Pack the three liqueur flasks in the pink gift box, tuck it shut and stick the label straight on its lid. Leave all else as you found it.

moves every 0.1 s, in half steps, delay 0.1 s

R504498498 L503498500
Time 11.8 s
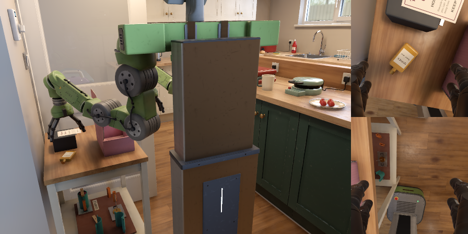C519 R460620615498600501587502550126t518426647i518574647m482574647r482426647e513575560 L369619538501600508578495562126t518574647i518426647m482426647r482574647e432581497

R509506503504502498500 L503500497503504503500
R516520512508508494500 L503500497504510507500t500499500i500501500m500501500r500499500
R526538522517514488500t500506500i500494500m500494500r500506500 L501504496509516511500t500494500i500506500m500506500r500494500
R535552533524518484500t500512500i500489500m500489500r500511500 L500506497512524517500t500488500i500512500m500512500r500488500
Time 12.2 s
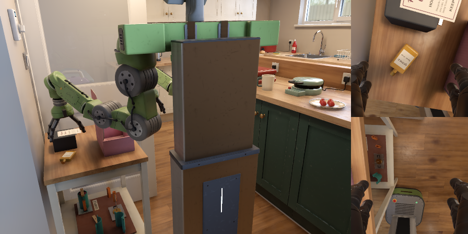C519 R463624618503600507589495545126t518427647i518573647m482573647r482427647e514578559 L368620538497599511582496557126t518572647i518428647m482428647r482572647e433584495

R548566542533522479500i500489500m500489500r500511500 L500508494515530519500t500488500i500512500m500512500r500488500
R561572552543526477500t500509499i500489499m500489499r500511499 L498508496513532518500t500491500i500511500m500511500r500489500
R571574556550526479500t500506500i500489500m500489500r500511500 L498508496510534515500t500494500i500511500m500511500r500489500
R577572558555524480500t500506500i500489500m500489500r500511500 L497508497509536511500t500495500i500511500m500511500r500489500
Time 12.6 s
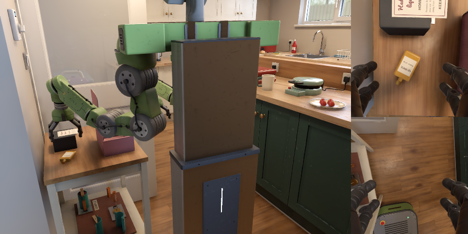C519 R475639630521593532593471524101t518441646i518558647m482558647r482442647e516590555 L367622538488597522593503537101t518559647i518442647m482442647r482558647e437593492

R583564558559520484500t500506500i500488500m500488500r500512500 L497510497506538505500t500495500i500511500m500511500r500489500
R585556558563514485500t500506500i500496500m500496500r500504500 L496510496501538501500t500494500i500504500m500504500r500496500
R587548554565508489500t500507500i500496500m500496500r500504500 L496518496498536496500t500493500i500504500m500504500r500496500
R588542549566502496500t500508500i500496500m500496500r500504500 L494526497498534493500t500492500i500504500m500504500r500496500
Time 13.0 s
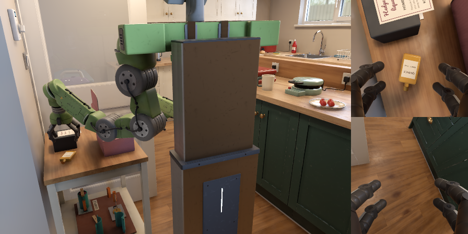C519 R493650643535569563590457497085t518448647i518549647m482549647r482451647e524605547 L366625537494596526599503510085t518552647i518451647m482451647r482549647e435594491

R591540544565492504500t500501500i500493500m500493500r500507500 L497532497498524493500t500499500i500507500m500507500r500493500
R595540539563482509500t500513500i500473497m500473497r500527497 L501530499t500486500i500526497m500526497r500474497
R601542529554474518500t500501500i500499500m500499500r500501500 L504520498t500498500i500501500m500501500r500499500
R611546519546468527500t500508499i500493499m500493499r500507499 L504508498500500500500t500497500i500502500m500502500r500498500
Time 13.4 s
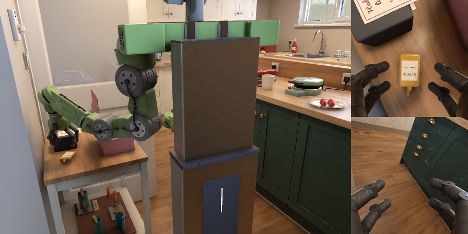C519 R511658653523539589594467490058t518458647i518532646m482532646r482468646e542620535 L366631537500597526600500499058t518541647i518468646m482468646r482532646e433595491

R623546511537464534500t500497500i500513501m500513501r500487501 Lt500504500i500487501m500487501r500513501
R628538507525466537500e547524459 Li500493500m500493500r500507500e496508502
R632522508514470538500e545518463
R632508511508474535500e534512488
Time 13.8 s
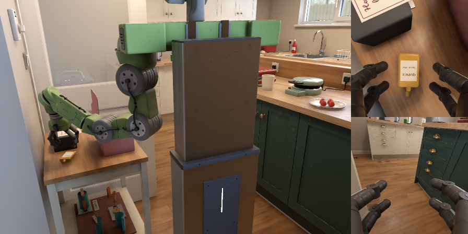C519 R536666656494524597599493508072t518455647i518544647m482544647r482456647e556625524 L366631537500597526600500499073t518545647i518456647m482456647r482544647e432597492

R634484518507476528500e529500513
R631474518498476523500e532480536 Le500498500
R626460509485472519500
R619448493474468516500
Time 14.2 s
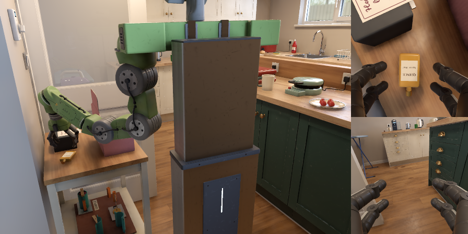C519 R562661659472522593596511526074t518455647i518545647m482545647r482455647e563623529 L366631537500597526600500499074t518545647i518456647m482456647r482544647e432597492

R605442472458470510500
R589438452446476502500
R580440435438486494500
R575440423436498489500
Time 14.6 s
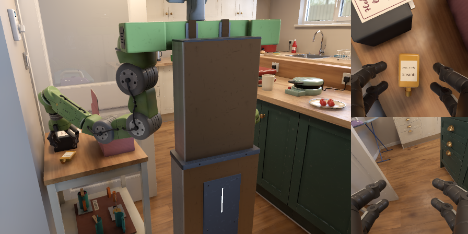C519 R582650650457551575590525535074t518455647i518545647m482545647r482455647e572614535 L366631537500597526600500499074t518545647i518456647m482455647r482545647e432597492

R574440418439510484500
R572436417444520478500
R570434420451526476500
R568430419457530476500
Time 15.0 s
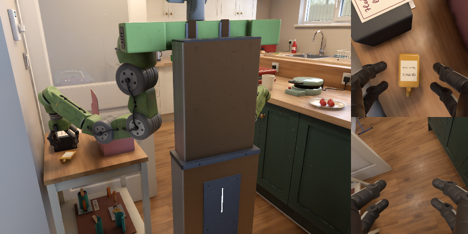C519 R599638632475581553597522512074t518455647i518545647m482545647r482455647e574605535 L366631537500597526600500499074t518545647i518456647m482455647r482545647e432597492

R564426423464534474500
R558424426471536473500
R552426433477536475500
R542432441482532478500
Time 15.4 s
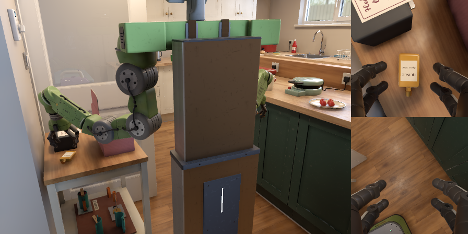C519 R613624615503593537598504482074t518455647i518545647m482545647r482455647e573597533 L366631537500597526600500499074t518545647i518456647m482455647r482545647e432597492

R532444454488526481500
R521458465492520485500
R511474480494510492500
R504488493496504496500e502500507
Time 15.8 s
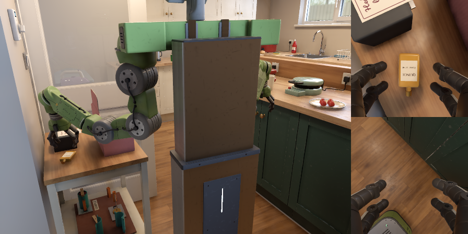C519 R619615607518594530594492467074t518455647i518545647m482545647r482455647e572594532 L366631537500597526600500499074t518545647i518456647m482455647r482545647e432597492

R500496500499500499500
hold
hold
hold
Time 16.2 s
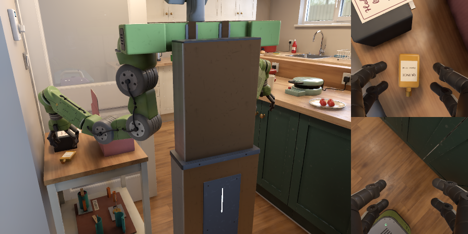C519 R619614607519594529594491467074t518455647i518545647m482545647r482455647e572594533 L366631537500597526600500499074t518545647i518455647m482455647r482545647e432597492

hold
R500500497 L501498496
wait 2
L501502499
L500508497
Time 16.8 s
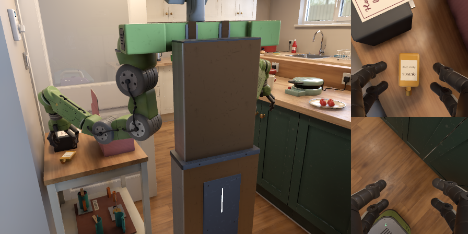C519 R619614607519594529594491467074t518455647i518545647m482545647r482455647e572594533 L366631537500597526600500499074t518545647i518455647m482455647r482545647e432598492

L500518497
L500530497
L500538500
L500540500
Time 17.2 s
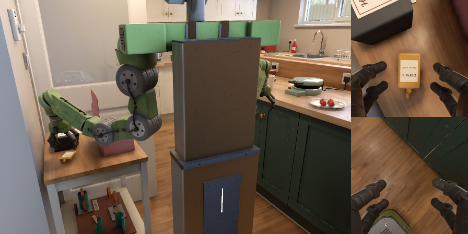C519 R619614607519594529594491467074t518455647i518545647m482545647r482455647e572594533 L366636537501597526600500499074t518545647i518455647m482455647r482545647e433600491

L501536499t500498500i500503500m500503500r500497500
L501532499t500493500i500508500m500508500r500492500
L500528497t500489500i500512500m500512500r500488500
L501520499t500489499i500512500m500512500r500488500
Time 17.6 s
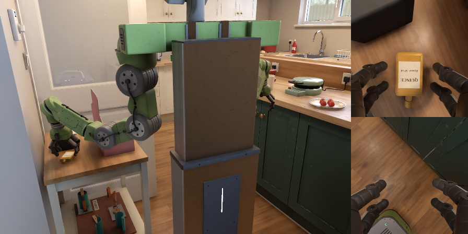C519 R619614607519594529594491467074t518455647i518545647m482545647r482455647e572594533 L366644537501597526600500499066t518541647i518460647m482460647r482540647e434604491

L501512499t500489499i500510500m500510500r500490500
L501506499t500495499i500507499m500507499r500493499
Lt500491498i500514497m500515497r500485497
Lt500485496i500523493m500524493r500476493
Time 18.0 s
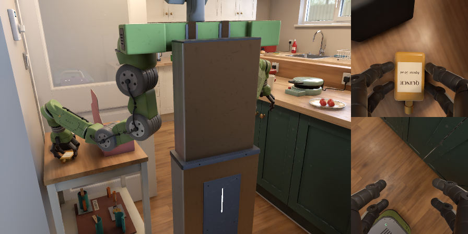C519 R619615607519594529594491467074t518455647i518545647m482545647r482455647e572594533 L366646537500597526600500499045t518531646i518469646m482469647r482532647e434605491

Lt500484495i500525492m500525492r500474492
Lt500485496
Li500523493
R501498499
R501490499e501490501 L501492499e500488500
R501474499e500474500 L501478499e500472500
R500458497e500458500 L501462499e500458500
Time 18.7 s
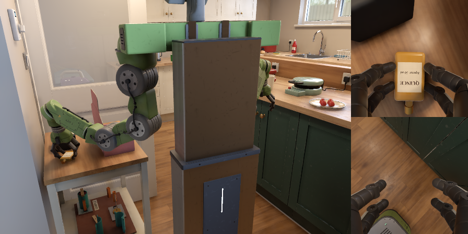C519 R619613607519594529594491467074t518455647i518545647m482545647r482455647e572592533 L366645537500596526600500499034t519525645i518475645m482470646r482532646e434602491

R500448497e500450500 L500448497t500492498i500516495m500522494r500477493e499450501
R501440499e500444503 L500438497t500493498i500515496m500520494r500478494e499446501
R501442499e502446504 L501440499t500494499i500514497m500519495r500480495e499446501
R501450499e501450501 L501446499t500495498i500513496m500518495e499450501
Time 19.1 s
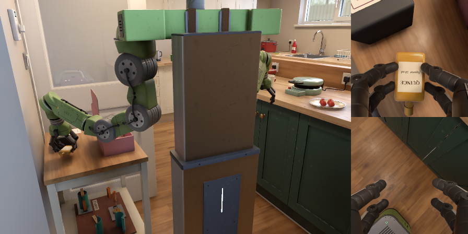C519 R619602607519594529594491467074t518455647i518545647m482545647r482455647e573581533 L366634537500597526600500499034t519525645i518475645m482470646r482532646e434591491

R501456499e500454500 L501454499t500495499i500512497m500517496r500481496e500454500
R501466499e499462499 L501466499t500496499i500510497m500515496r500483496e500460500
R500482497 L501482499e503474497
Lt500497499i500509497r500484496e501492499
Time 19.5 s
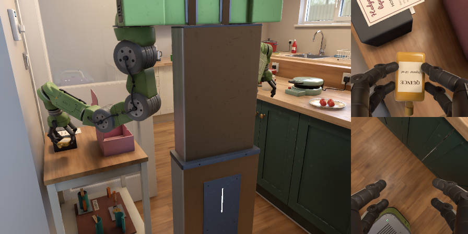C519 R619593607519594529594491467074t518455647i518545647m482545647r482455647e572573533 L366626537500597526600500499034t519525645i518475645m482470646r482532647e434583491

Li500508498m500514497
Lm500513497
Lm500514497r500483496
Li500509498
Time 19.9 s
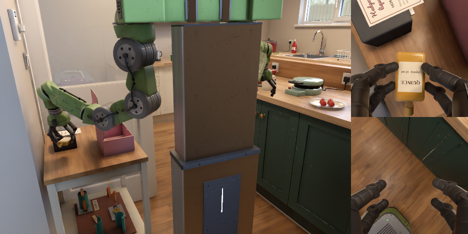C519 R619594607519594529594491467074t518455647i518545647m482545647r482455647e572573533 L366626537500597526600500499035t519525645i518475645m482470646r482533647e434583491

Lt500496499i500509497 B499497504
B498492512
B496485522
B493479532
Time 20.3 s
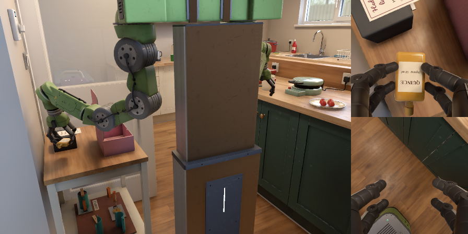C519 R617593610518594530595491470074t518455647i518545647m482545647r482455647e574573535 L366626532500597526600500502035t519525645i518475645m482470646r482533647e437583488

R508502500 Li500510497 B491472542
B490465550
B489459559
B488456566
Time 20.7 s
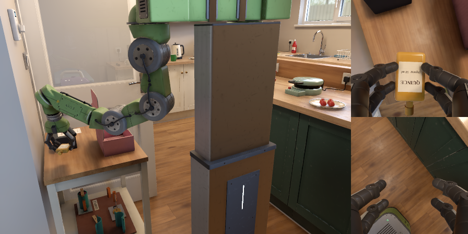C519 R612593624513594532598491484074t518455647i518545647m482545647r482455647e579573543 L375626511496597526599500516035t519525645i518475645m482470646r482533647e451583478

B488452572
B487448576
B486445580
B486444582
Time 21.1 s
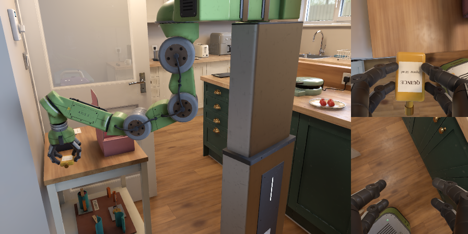C519 R599593645506594534599491506074t518455647i518545647m482545647r482455647e585573558 L392626482491597524593500538035t519525645i518475645m482470646r482533647e473583466

B486443583
B486443584
B486444581
B487446579
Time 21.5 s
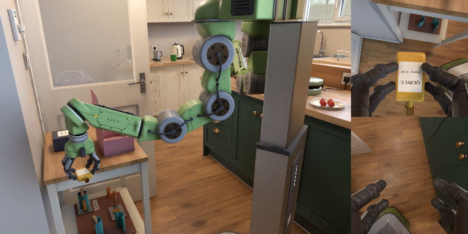C519 R581593663498594534595491530074t518455647i518545647m482545647r482455647e587573575 L419625455485597521581500559035t519525645i518475645m482470646r482533647e501583459

B487449575
B488454569
B489458562
B490462555
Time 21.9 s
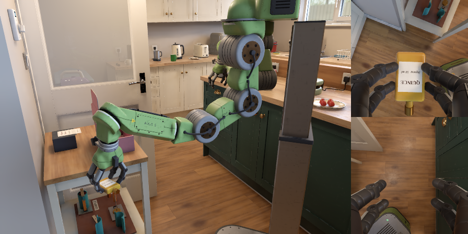C519 R561594675491594533587492549074t518455647i518545647m482545647r482455647e585573590 L446625438481597517567500574035t519525645i518475645m482470646r482533647e525583459

B491468547
B493474539
B495481529
B496488518
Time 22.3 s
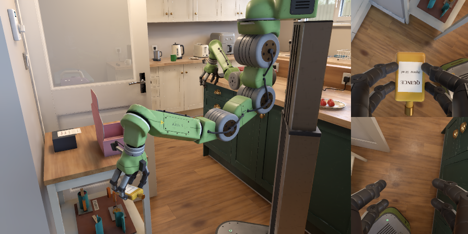C519 R549594680487594532581492559074t518455647i518545647m482545647r482455647e583573598 L462625431479597515558500582035t519525645i518475645m482470646r482533647e539583461

B498495508
B500496506
B502493511
B504486520
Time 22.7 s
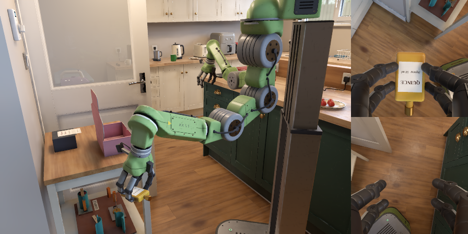C519 R545593680486594532579491561074t518455647i518545647m482545647r482455647e582573600 L465626429478597515555500583035t519525645i518475645m482470646r482533647e542583461

B506480529
B508473538
B510468546
B512463554
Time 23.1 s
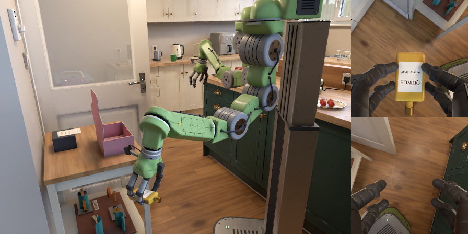C519 R528593684483594530572491569074t518455647i518545647m482545647r482455647e573573609 L475626427477597512546500589035t519525645i518475645m482470646r482533647e548583466

B514459561
B516454567
B517451572
B518448576
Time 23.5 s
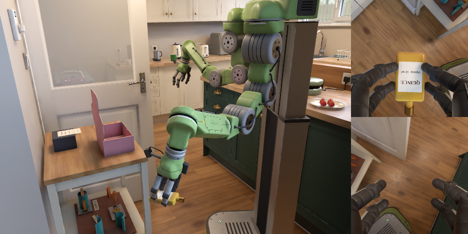C519 R496593687477594526558491581074t518455647i518545647m482545647r482455647e555573621 L493626424475597508529500596035t519525645i518475645m482470646r482533647e557583477

B519446580
B520444583
B520443584
B520442585
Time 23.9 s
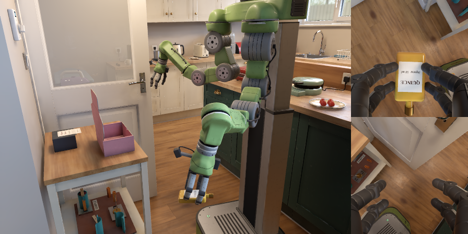C519 R456593682472594520536491593074t518455647i518545647m482545647r482455647e529573632 L516625426474597501505500600035t519525645i518475645m482470646r482533647e565583492

L500500500 B520443584
B520444583
B520445581
B519447578
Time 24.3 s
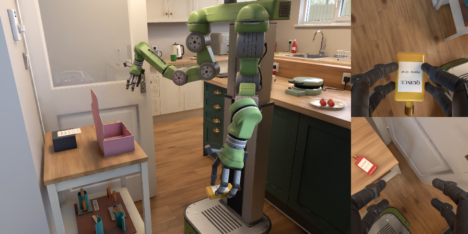C519 R418593667468594512513491599074t518455647i518545647m482545647r482455647e501573636 L539626433474597495481500598035t519525645i518475645m482470646r482533647e570583509

B517451573
B516454567
B514458561
Li500511497 B512463555
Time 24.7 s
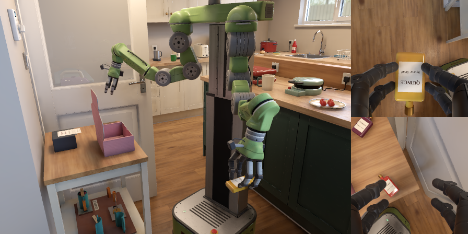C519 R390594648466594506493491599074t518455647i518545647m482545647r482455647e477573634 L555626443476597490461500592035t519525645i518475645m482470646r482533647e571583524

B510468548
B509473540
B507479531
B504484522
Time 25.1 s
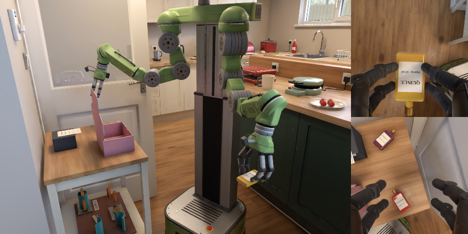C519 R375594634466594501481491598074t518455647i518545647m482545647r482455647e464573630 L564625450478597487450500587035t519525645i518475645m482470646r482533647e570583532

B502491513
hold
hold
hold
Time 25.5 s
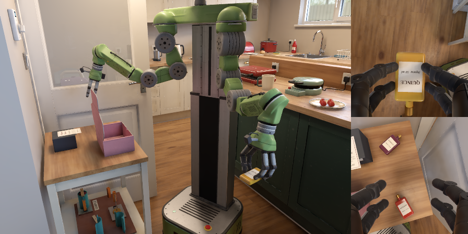C519 R373594631466594501478491597074t518455647i518545647m482545647r482455647e461573630 L566626452478597487448500586035t519525645i518475645m482470646r482533647e569583534

hold
hold
hold
hold
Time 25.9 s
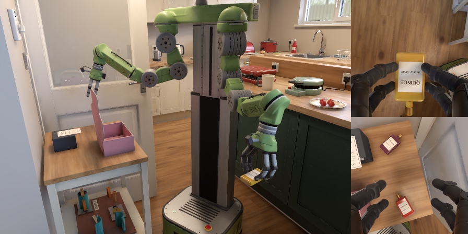C519 R373593631466594501478491597074t518455647i518545647m482545647r482455647e461573630 L566626451478597487448500586035t519525645i518475645m482470646r482533647e570583534

hold
hold
hold
E488500
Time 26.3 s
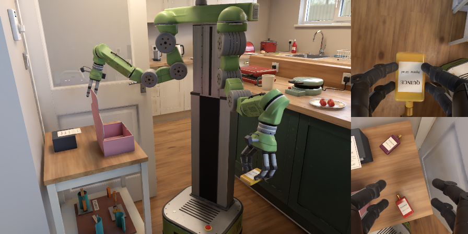C519 R373593631466594501478491597074t518455647i518545647m482545647r482455647e461573630 L566626451478597487448500586035t519525645i518475645m482470646r482533647e569583534

E461500
E427500
E400500
E389500
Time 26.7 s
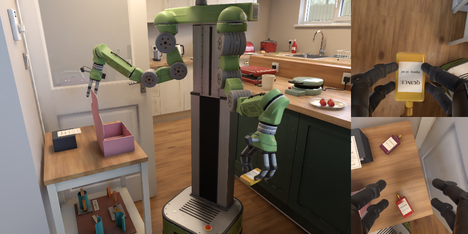C519 R373593631466594501478491597074t518455647i518545647m482545647r482455647e461573630 L566626451478597487448500586035t519525645i518475645m482470646r482533647e569583534

E400500
E430500
hold
hold
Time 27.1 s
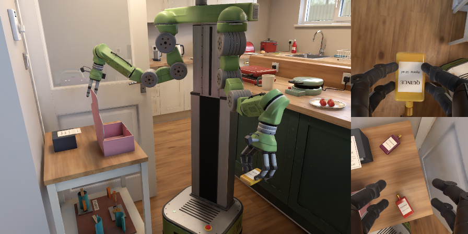C519 R373593631466594501478491597074t518455647i518545647m482545647r482455647e461573630 L566626451478597487448500586035t519525645i518475645m482470646r482533647e569583534

hold
hold
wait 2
L500488503
L497476503
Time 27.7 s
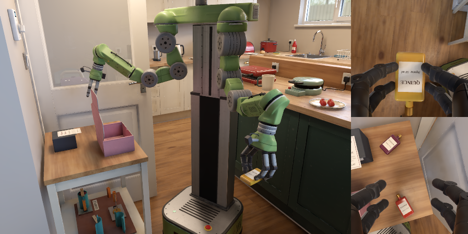C519 R373593631466594501478491597074t518455647i518545647m482545647r482455647e461573630 L566626452478597487448500586035t519525645i518475645m482470646r482533647e569583534

L481462507
L457454514
L428460523497500500500i500511496
L403476531
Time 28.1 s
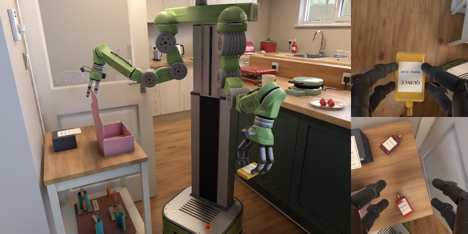C519 R373593631466594501479491597074t518455647i518545647m482545647r482455647e461573630 L560618453478597486448500586035t519525645i518475645m482470646r482533647e567580536

L392488535497502500500
L391492536
L393496538t500495498e472508527
L393498538499500502500e474510522
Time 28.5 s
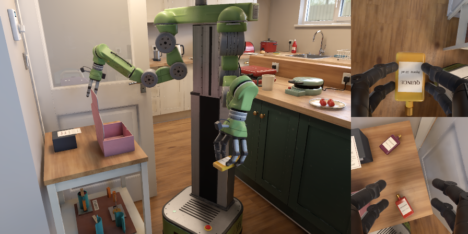C519 R373594631466594501479491597074t518455647i518545647m482545647r482455647e461573630 L537615460478596484449503586035t519525645i518475645m482470646r482533647e560581543

Re497500500 L394500539497500500500r500482496e473510519
L394500542497502500500t500494498i500513496m500516496r500481495
L396498546t500492498i500515495m500518496r500478495
L398498550497502503500i500516494m500519495r500478494
